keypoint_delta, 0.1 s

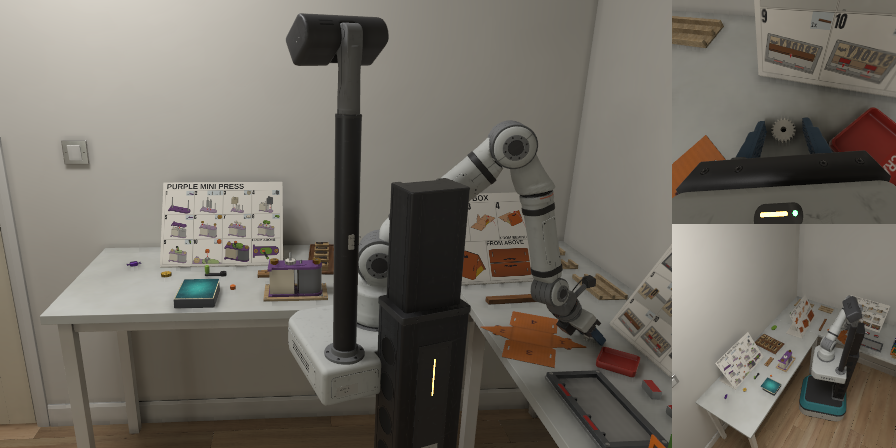R 673 695 1261, 68 68 27, 38 0 -93, 52. Base. Camera 711, 0 30 95, 100 -1 0

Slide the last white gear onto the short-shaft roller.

R500500500514500463484500537 B500500500
